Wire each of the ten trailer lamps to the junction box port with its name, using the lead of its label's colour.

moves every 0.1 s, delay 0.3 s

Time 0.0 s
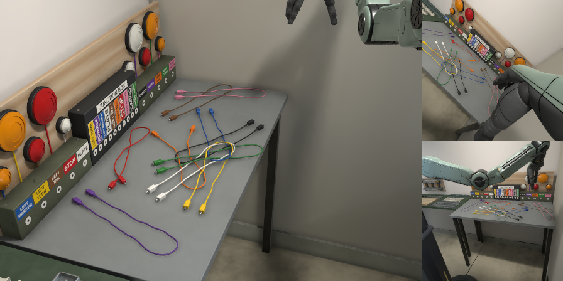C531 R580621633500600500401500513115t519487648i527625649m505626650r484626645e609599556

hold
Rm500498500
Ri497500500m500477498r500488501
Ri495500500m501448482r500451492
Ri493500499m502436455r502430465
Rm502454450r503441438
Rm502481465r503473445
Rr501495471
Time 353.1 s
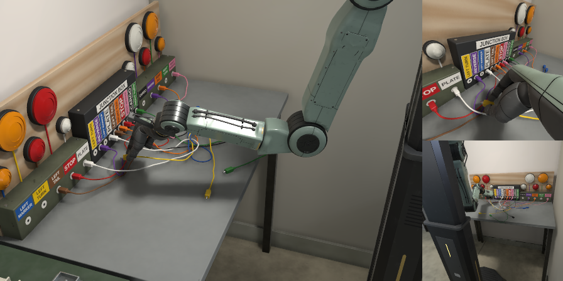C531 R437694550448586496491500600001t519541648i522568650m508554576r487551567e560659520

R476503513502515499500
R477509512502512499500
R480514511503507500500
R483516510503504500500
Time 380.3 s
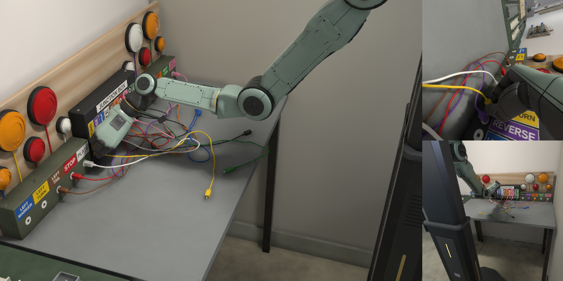C531 R412701564444576533462512408001t520542649i521570650m508554576r487551567e531644541

R503492500t501498500i500500499
R504491499
R506492498t501498500i500501500m500500501r500500501
R512490495500499499500t499496500i499505501m500500502r500498506
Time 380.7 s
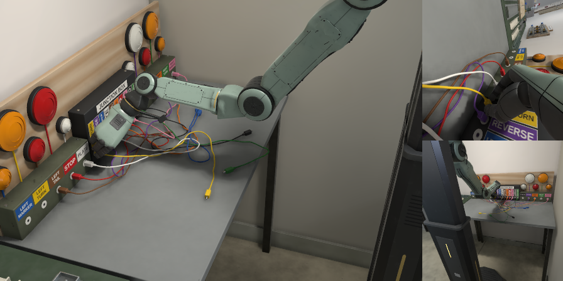C531 R412700563444576533462513408003t521541649i521572649m508554576r487551567e532644541

R519486493500498500500m500499508r500497508
R530487487500495500500m500499505r500497508
R538490481500492500500t499499500m500499508r500499506
R542495475500488500500i500501501m500500506r500500504
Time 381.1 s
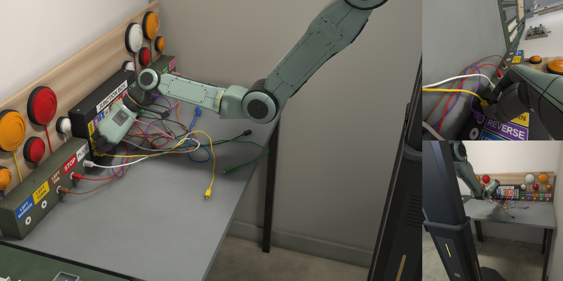C531 R416696562444576533463513408006t521538649i521573649m508554577r487551569e535646540

R543500471499484500500m499500506
R543503470499482500500
R543504469499482500500m500500502r500500501
R543503469499481500500m500500501
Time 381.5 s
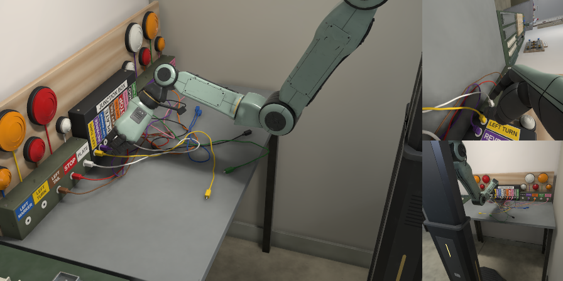C531 R431691553440576526474513404010t520536649i521577650m508552586r487548578e547654535

R543503469499481500500
R543503468499481500500
R543503468499481500500
R542503469498481500500
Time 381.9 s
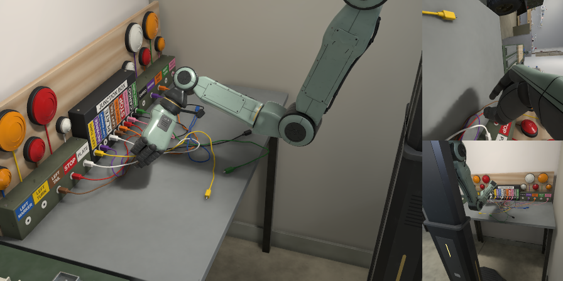C531 R449692538435575509500512401010t520535649i521577651m508552589r487548580e560658530

R542503468498481500500
R543502468499481499500
R542502468499481499500
R542502468499481499500
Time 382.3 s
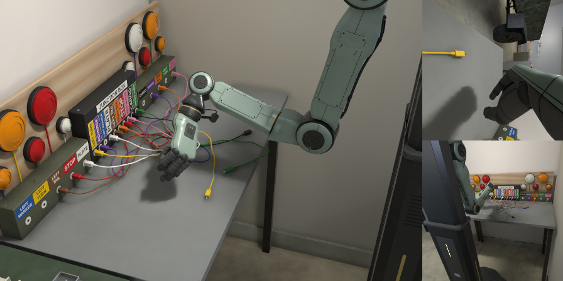C531 R467693523434574490527511404010t520535649i521577651m508552589r487548580e571661525

R542503468499481499500
R542503468498481500500
R542503468498482500500
R542502467498483500500
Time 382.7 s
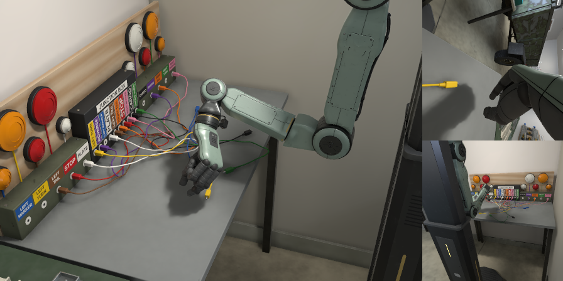C531 R486694508440575471553510416010t520535649i521577651m508552589r487548580e580662521

R542502467498484501500
R542503467498484502500
R542503467498484502500
R536503467498483501500
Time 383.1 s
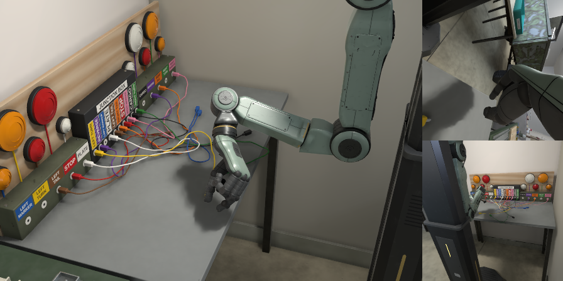C531 R504695493449574456573510432010t520535649i521577651m508552589r487548580e591662518

R529504468499482500500
R523506474499484499500
R520506480499487498500
R520505482499489498500
